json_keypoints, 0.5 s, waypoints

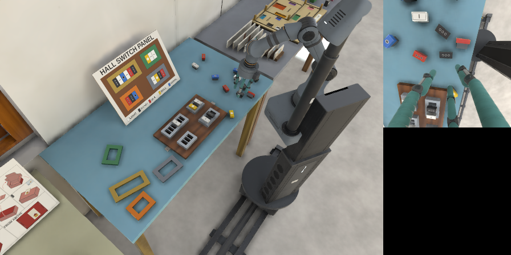R 302 245 1046, 2 9 -100, -19 -98 -10, 61. Base. Camera -592 906 2219, 53 -22 -82, -36 -93 1
{"arm": {"points": [299.5, 234.2, 1165.0, 309.8, 284.9, 1049.4, 294.4, 206.0, 1041.7]}, "base": [0.0, 0.0, 0.000]}

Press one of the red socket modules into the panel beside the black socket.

{"arm": {"points": [332.2, 133.8, 1152.5, 310.8, 192.8, 1042.6, 338.6, 118.6, 1027.0]}, "base": [0.1, -0.1, 0.000]}
